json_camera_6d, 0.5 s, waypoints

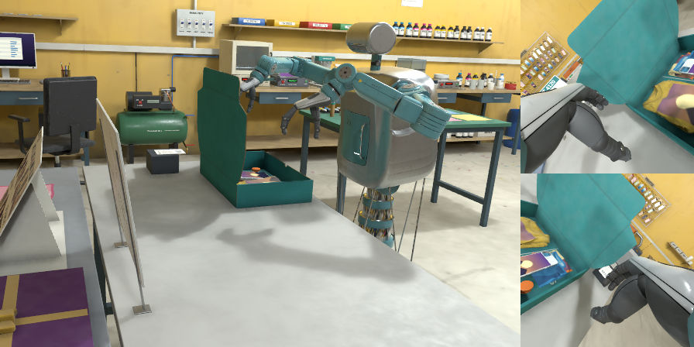R -74 -271 2169, -16 97 18, -79 -1 -61, 48, tips 15 16 125, 22 79 126, 4 78 126. L 127 -130 1633, -19 95 25, 97 15 17, 90, tips 15 6 124, 21 -99 125, 4 -99 126. Base. Camera 568, 5 -96 -27
{"right": {"position": [-0.074, -0.271, 2.169], "rotation": [0.589, 0.241, -0.771, -0.793, -0.011, -0.609], "gripper": 0.048, "thumb": [0.015, 0.016, 0.125], "index": [0.022, 0.079, 0.126], "middle": [0.004, 0.078, 0.126]}, "left": {"position": [0.127, -0.130, 1.633], "rotation": [-0.126, -0.273, 0.954, 0.974, 0.148, 0.171], "gripper": 0.090, "thumb": [0.015, 0.006, 0.124], "index": [0.021, -0.099, 0.125], "middle": [0.004, -0.099, 0.126]}, "base": [0.000, 0.000, 0.000]}

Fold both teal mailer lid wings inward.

{"right": {"position": [-0.074, -0.271, 2.169], "rotation": [0.589, 0.242, -0.771, -0.793, -0.011, -0.609], "gripper": 0.048, "thumb": [0.015, 0.016, 0.125], "index": [0.021, 0.079, 0.126], "middle": [0.004, 0.078, 0.126]}, "left": {"position": [0.131, -0.128, 1.622], "rotation": [-0.150, -0.278, 0.949, 0.970, 0.145, 0.195], "gripper": 0.090, "thumb": [0.016, 0.006, 0.124], "index": [0.021, -0.099, 0.125], "middle": [0.005, -0.099, 0.126]}, "base": [0.000, 0.000, 0.000]}
